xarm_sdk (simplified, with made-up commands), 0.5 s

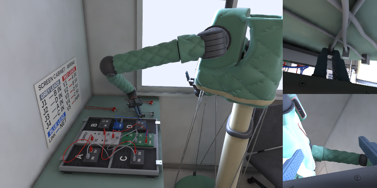R 244 -190 1178, 20 47 86, 98 -15 -14, 110. L 546 104 885, -63 43 -64, -56 -83 0, 11. Base. Camera -108 1272 1664, 44 -80 -41, -88 -48 1
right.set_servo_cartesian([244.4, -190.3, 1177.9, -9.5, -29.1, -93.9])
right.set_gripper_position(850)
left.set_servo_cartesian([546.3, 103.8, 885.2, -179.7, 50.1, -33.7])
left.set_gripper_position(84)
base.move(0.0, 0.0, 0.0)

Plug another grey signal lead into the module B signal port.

right.set_servo_cartesian([244.4, -190.4, 1177.9, -9.4, -29.2, -94.0])
left.set_servo_cartesian([541.4, 102.6, 965.2, -180.0, 48.6, -33.9])
left.set_gripper_position(0)
